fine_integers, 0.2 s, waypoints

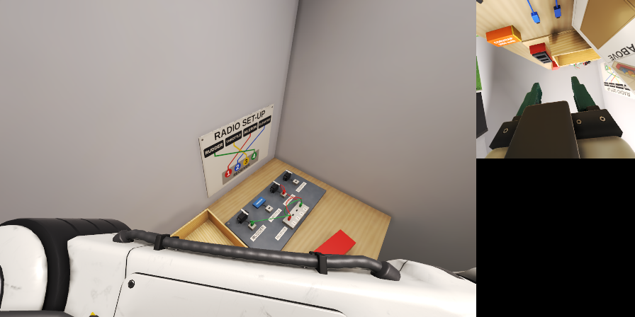R 523 244 161, -3 -88 -48, 100 -3 0, 61. Base. Head -45 38. Camera 504 135 654, 56 -55 -61, -70 -71 0
52307,24399,16099,15960,15426,-9437,6097,0,0,0,-7781,6615

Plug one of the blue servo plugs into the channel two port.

51122,27469,11441,15986,15493,-9400,6097,6,-8,0,-7756,6625
